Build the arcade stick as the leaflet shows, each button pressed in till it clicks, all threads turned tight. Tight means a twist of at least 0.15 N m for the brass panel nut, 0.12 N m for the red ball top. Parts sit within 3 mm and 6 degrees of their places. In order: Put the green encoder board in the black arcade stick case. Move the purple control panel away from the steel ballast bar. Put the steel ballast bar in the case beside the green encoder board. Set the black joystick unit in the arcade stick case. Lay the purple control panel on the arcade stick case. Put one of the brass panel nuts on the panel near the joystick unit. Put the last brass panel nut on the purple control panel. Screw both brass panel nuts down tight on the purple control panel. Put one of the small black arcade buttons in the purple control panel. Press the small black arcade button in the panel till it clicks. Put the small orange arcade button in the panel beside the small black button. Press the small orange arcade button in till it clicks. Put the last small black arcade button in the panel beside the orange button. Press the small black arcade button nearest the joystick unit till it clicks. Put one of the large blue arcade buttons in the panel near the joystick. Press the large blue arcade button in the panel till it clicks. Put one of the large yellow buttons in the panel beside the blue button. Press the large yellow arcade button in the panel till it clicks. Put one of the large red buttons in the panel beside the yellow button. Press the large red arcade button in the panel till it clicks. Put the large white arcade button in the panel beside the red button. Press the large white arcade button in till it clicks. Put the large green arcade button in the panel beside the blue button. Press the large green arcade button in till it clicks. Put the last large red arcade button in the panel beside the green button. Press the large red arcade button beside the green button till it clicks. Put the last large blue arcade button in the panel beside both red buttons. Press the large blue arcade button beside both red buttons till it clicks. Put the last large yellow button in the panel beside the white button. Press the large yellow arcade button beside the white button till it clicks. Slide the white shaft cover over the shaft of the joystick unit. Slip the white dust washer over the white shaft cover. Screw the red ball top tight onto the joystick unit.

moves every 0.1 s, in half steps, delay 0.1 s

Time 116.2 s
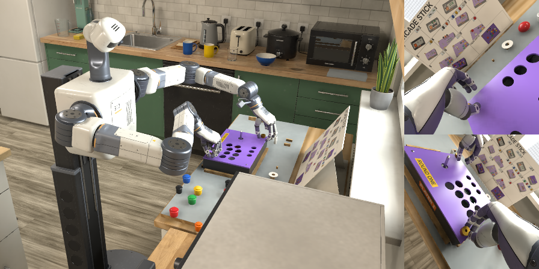C527 R513703602501600500600499509000t510542623i524557626m506555625r490542558l479541553e482657517 L575703642500600501417500555028t515475624i524434625m506431625r490460566l479461560e488649703

Rr500499503 L528498565
Rl500499502 L496500576t490499500
Rt505498501 L464502573t483497500
Rm500500501r500500501l501500502 L449502522t485494499
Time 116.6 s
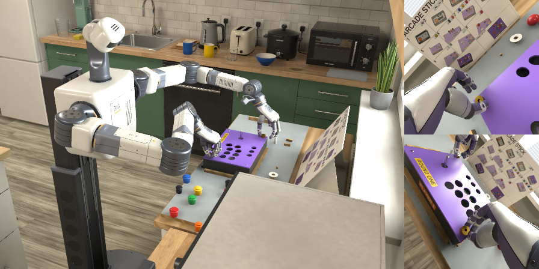C527 R513703602501600500600499509001t510541623i524558626m506555624r490541562l478540556e482657517 L579703653500600501417500555034t525480625i524431625m506431625r490460566l479461560e487648704

Rr500500501 L459500463t495498499
L490496446t500499500
Rr500500501 L507496450i501503500
L503496466i504505500
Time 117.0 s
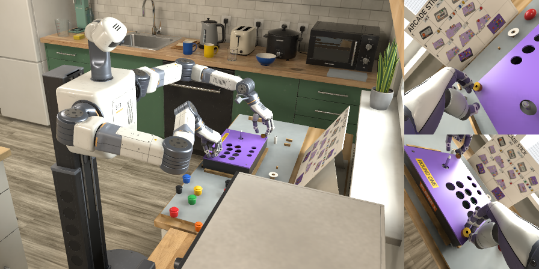C527 R514703603500600500600500509002t506538623i524556625m506555625r490541563l479540558e482657517 L573703655501600501416500554031t513475624i521427626m506431625r490460566l479461560e482647708

Li501503500
Li501500500
hold
hold
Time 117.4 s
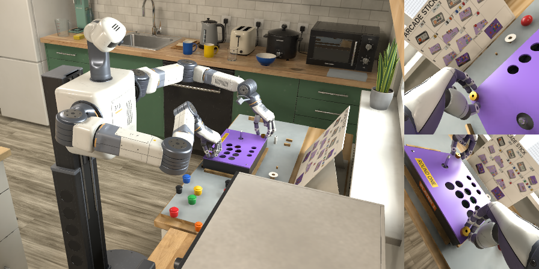C527 R513703603501600500600499509002t508539623i524557626m506555625r490541564l479540558e482657517 L574702650500600500417500555028t515475624i524432625m506431625r490460566l479461560e484648706

hold
hold
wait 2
L500500504t500492500i499509500m500508500
L500502504t500497500i499502500m500501500
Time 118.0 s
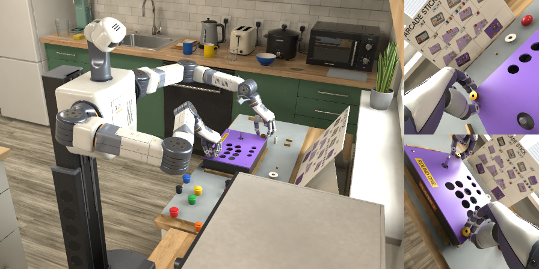C527 R513703603501600500600499509002t508539623i524557626m506555625r490541564l479540558e482657517 L574703650500600500417500555029t515475624i524431625m506431625r490460566l479461560e484648707

Lt501488497i499506498m500505498r500500498l500500498
Lt500496500i500501500m500505500r500500501l500500499
Li500499500m500504500r500500501
Lt500498500i500501500m499500500r500500501
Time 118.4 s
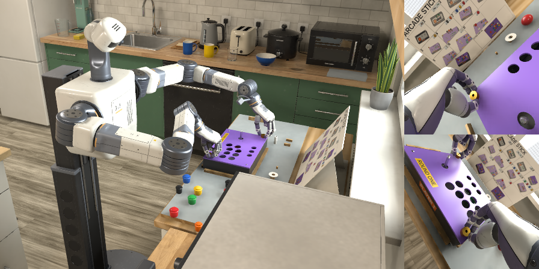C527 R513703603501600500600499509002t508539623i524557626m506555625r490541564l479540558e482657517 L574703650500600500417500555016t515468624i523436625m507436625r490460565l479461559e484648707

Lt501487495i499506498m499504497r500500497l500499498
Lt501486495m500505497l501500497
Lt501490496i499505498m500504498r500500497l501499497
Lt501488496i499506498m500505498r500500497l501499498
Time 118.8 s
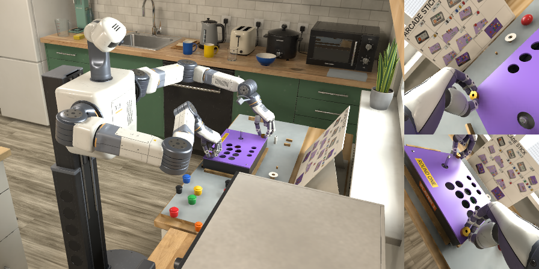C527 R513703603501600500600499509002t508539623i524557626m506555625r490541564l479540558e482657517 L574703650500600500417500555015t515466624i523437625m506437624r490460564l478461558e484648707

Lt501485495i499507498m500507497r500500497l501499498
L500498502500518500500t501484494r500500497l500500498
L500500502500548500500t502483494i499509498m500509497r500500497l500500498
L500500502500574500500t501482494l500500498
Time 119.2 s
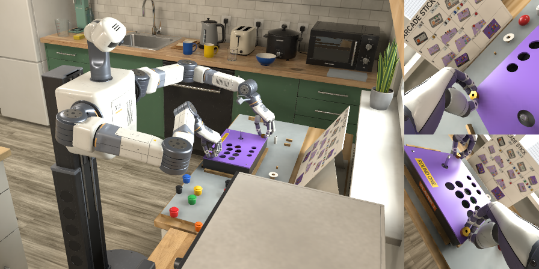C527 R513703603501600500600499509002t508539623i524557626m506555625r490541564l479540558e482657517 L574703651500600501421500561014t516466623i523436625m506437624r490460560l479460554e484648706

L500500500500588500500i499511497r500499497l500499498
L498500498500592500500t499483494
L496500498500594500500t499481493i498513496l500499499e558512444
L494500498498596500500t497479491i498514495m500507497r499499499l500499499
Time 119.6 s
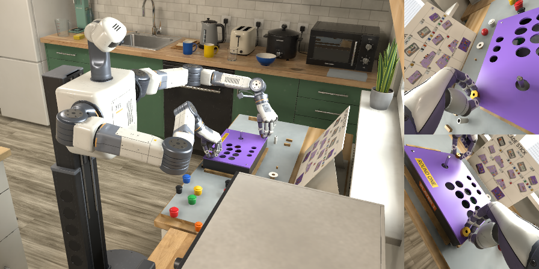C527 R513703603501600500600499509002t508538623i524556626m506555625r490541564l479540558e482657517 L575703651501600501466500594011t519465623i524436625m506440624r490459557l479459552e491651701

L494500498500596502500t495478491i498515495
L492498496500584502500r500498499
L490498496502552502500t490479491i497516494
hold
